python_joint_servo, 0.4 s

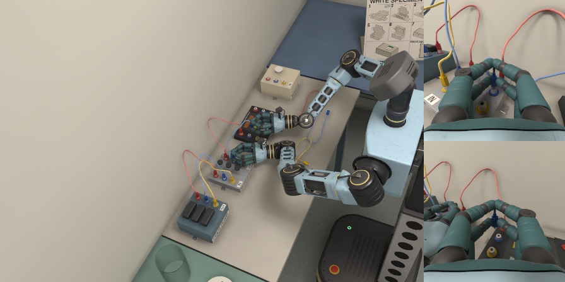R joints 69 41 -110 99 -51 -50 -140, 602 -77 117, 91 42 -2, 42 -91 -1, 0, tips 19 -3 129, 19 6 130, -19 11 131, -19 -10 131. L joints 63 -1 -113 58 -12 -96 -148, 624 75 79, 89 46 2, 46 -89 0, 0, tips 19 2 131, 19 -6 132, -19 -11 131, -19 10 130. Torso joints 684. Base. Camera -4 1067 1615, 38 -51 -77, -88 -45 -13
right.servo_j([1.206, 0.714, -1.926, 1.726, -0.892, -0.869, -2.448])
right.gripper.move(0.000)
right.move_thumb(0.019, -0.003, 0.129)
right.move_index(0.019, 0.006, 0.130)
right.move_middle(-0.019, 0.011, 0.131)
right.move_ring(-0.019, -0.010, 0.131)
left.servo_j([1.107, -0.022, -1.968, 1.021, -0.203, -1.676, -2.591])
left.gripper.move(0.000)
left.move_thumb(0.019, 0.002, 0.131)
left.move_index(0.019, -0.006, 0.132)
left.move_middle(-0.019, -0.011, 0.131)
left.move_ring(-0.019, 0.010, 0.130)
torso.move(0.684)
base.move(0.000, 0.000, 0.000)

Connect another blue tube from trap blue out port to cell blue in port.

right.servo_j([1.206, 0.713, -1.926, 1.723, -0.892, -0.868, -2.448])
right.move_thumb(0.019, 0.024, 0.109)
right.move_index(0.019, -0.035, 0.093)
right.move_middle(-0.019, -0.034, 0.093)
right.move_ring(-0.019, 0.034, 0.093)
left.servo_j([1.103, -0.018, -1.953, 1.031, -0.184, -1.662, -2.598])
left.gripper.move(0.001)
left.move_thumb(0.019, -0.029, 0.106)
left.move_index(0.019, 0.039, 0.090)
left.move_middle(-0.019, 0.032, 0.095)
left.move_ring(-0.019, -0.032, 0.095)
